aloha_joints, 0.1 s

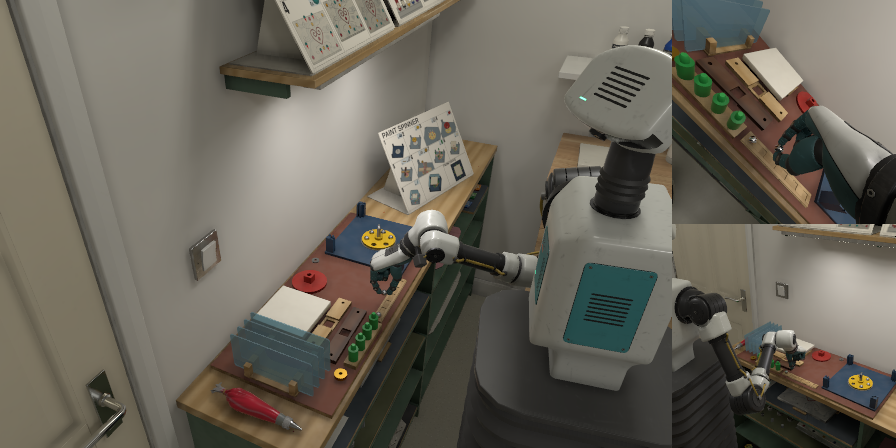R joints -12 27 125 21 -73 11, 384 -303 79, 0 -1 -100, 100 9 0, 3, tips 15 34 125, 16 60 126, 7 44 68, -10 41 61, -21 40 55. Torso joints 443. Base. Camera 192 762 970, 24 -81 -54, -96 -28 -1
[-0.203, 0.471, 2.182, 0.364, -1.277, 0.185, 0.04, 0.015, 0.034, 0.125, 0.016, 0.060, 0.126, 0.007, 0.044, 0.068, -0.010, 0.041, 0.061, -0.021, 0.040, 0.055, 0.443, 0.000, 0.000, 0.000]

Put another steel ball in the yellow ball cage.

[-0.231, 0.722, 2.169, 0.540, -1.172, 0.249, 0.00, 0.016, 0.039, 0.123, 0.017, 0.055, 0.124, 0.007, 0.044, 0.067, -0.010, 0.041, 0.060, -0.021, 0.040, 0.055, 0.443, 0.000, 0.000, 0.000]
